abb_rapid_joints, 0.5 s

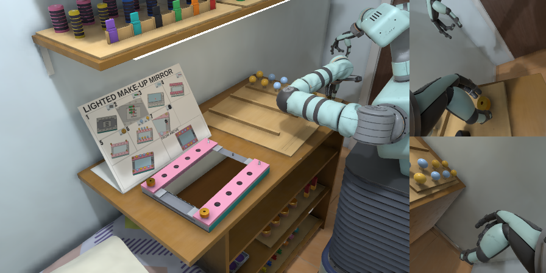R joints 62 136 -45 123 120 -48 41, 467 -427 137, 0 1 -100, 100 -9 0, 34, tips 15 6 105, 18 73 105, 4 32 88. L joints 104 13 -67 103 81 -93 85, 405 -201 28, 0 0 -100, -58 82 0, 38, tips 13 -14 104, 17 -64 105, 3 -65 105. Torso joints 96. Base. Camera -22 1177 754, 53 -64 -56, -79 -62 -5
T_ROB_R: MoveAbsJ [61.9,136.2,-44.8,123.5,120.2,-47.9,40.9], vmax, fine, tool0;
T_ROB_R: g_MoveTo 33.8;
T_ROB_R: Set_thumb [14.9,5.9,104.5];
T_ROB_R: Set_index [17.6,73.0,105.3];
T_ROB_R: Set_middle [4.4,31.7,88.4];
T_ROB_L: MoveAbsJ [104.4,13.1,-67.1,103.3,81.4,-92.8,84.7], vmax, fine, tool0;
T_ROB_L: g_MoveTo 37.8;
T_ROB_L: Set_thumb [12.8,-14.0,104.5];
T_ROB_L: Set_index [17.3,-64.1,105.1];
T_ROB_L: Set_middle [3.0,-64.5,105.2];
Set_torso [95.6];
Set_base [0.0,0.0,0.0];

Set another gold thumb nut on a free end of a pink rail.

T_ROB_R: Set_thumb [15.0,6.0,104.5];
T_ROB_R: Set_index [17.4,72.2,105.4];
T_ROB_R: Set_middle [4.6,31.4,88.5];
T_ROB_L: MoveAbsJ [103.6,12.9,-67.7,103.4,80.3,-92.4,84.7], vmax, fine, tool0;
T_ROB_L: g_MoveTo 31.6;
T_ROB_L: Set_thumb [12.8,-20.0,104.5];
T_ROB_L: Set_index [17.3,-59.1,105.1];
T_ROB_L: Set_middle [3.0,-58.5,105.2];
Set_base [0.0,-0.1,0.0];
